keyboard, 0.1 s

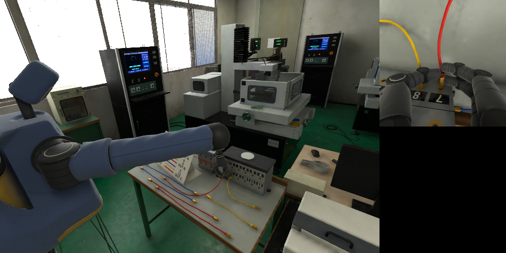R 176 879 1071, 11 99 1, -77 8 64, 2, tips 0 -15 159, 15 5 161, -15 13 161. Base. Camera 1787, -3 40 92, 100 7 0

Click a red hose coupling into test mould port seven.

> d2 f1 w1 x2
